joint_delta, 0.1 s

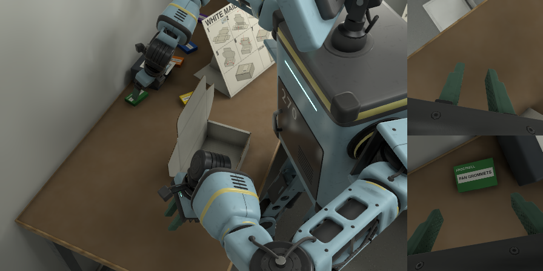R joints 108 71 -123 115 56 -70 106, 420 -447 86, 26 -31 -91, -78 -62 -1, 95. L joints 102 30 -107 119 -125 78 -82, 442 101 139, 47 1 -88, 2 -100 0, 30. Torso joints 509. Base. Camera 496 571 1015, -18 -62 -76, -96 26 1

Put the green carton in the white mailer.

R492495500481500513495500 B500500500
